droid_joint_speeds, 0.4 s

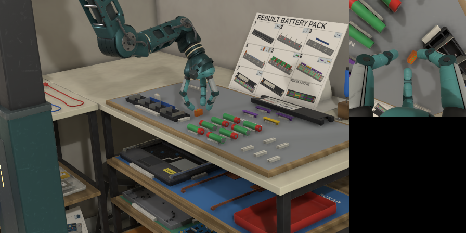R joints -14 17 78 -40 -95 -92, 478 25 54, 0 0 -100, -21 98 0, 42, tips 0 -30 152, 25 15 153, -25 15 153. Torso joints 822. Base. Camera -549 -1343 594, 53 79 -32, 81 -58 -6

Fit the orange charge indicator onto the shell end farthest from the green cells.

[0.00, 0.01, -0.14, 0.00, 0.10, 0.09, 0.71, 0.000, 0.000, 0.000, 0.000, 0.000, 0.000, 0.000, 0.000, 0.000, 0.000, 0.000, 0.000, 0.000]
